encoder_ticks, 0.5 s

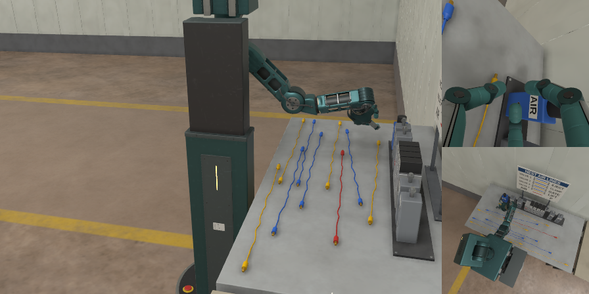R joints 85 37 65 47 -108 2, 303 -531 120, 71 -43 -56, -21 -89 41, 30, tips 0 -23 152, 20 12 153, -20 11 153. Torso joints 728. Base. Camera -1704 -534 874, 87 29 -40, 30 -95 -4
3013,2468,2784,2584,814,2071,30,0,-23,152,20,12,153,-20,11,153,728,0,0,2048

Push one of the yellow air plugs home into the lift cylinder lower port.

3013,2470,2790,2586,809,2078,30,0,-23,153,21,12,153,-20,12,153,702,0,0,2048
